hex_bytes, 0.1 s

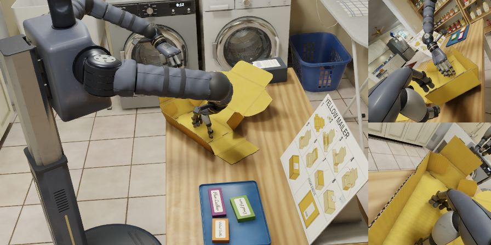R 6 1067 1576, -1 100 1, -58 -1 82, 83, tips 15 -3 125, 21 96 125, 4 95 125, -12 97 121, -28 96 107. L -107 929 1816, 22 93 -29, -60 36 72, 36, tips 15 -21 125, 24 -73 126, 6 -72 125, -10 -40 67, -22 -39 60. Base. Camera 1084, -4 55 84, 100 7 0

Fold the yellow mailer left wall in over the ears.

8008008008008008001FB80080080080080080080080080080080080080080080079272E82776B8287EF9F7800800800800800800800800800800800800800800800800800800
